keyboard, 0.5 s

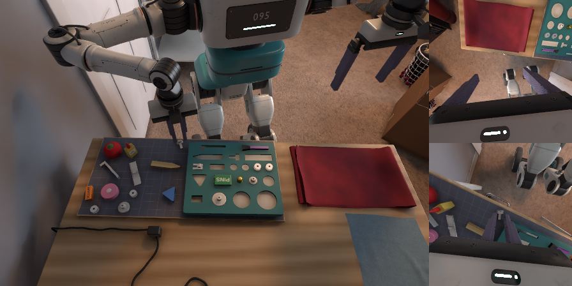R -117 648 462, 1 100 0, 96 0 27, 22. L 393 453 511, 0 100 0, -97 0 -23, 128. Camera 702, 0 83 56, 100 0 0

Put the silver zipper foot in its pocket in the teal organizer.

R> a4 f6 w4 q3
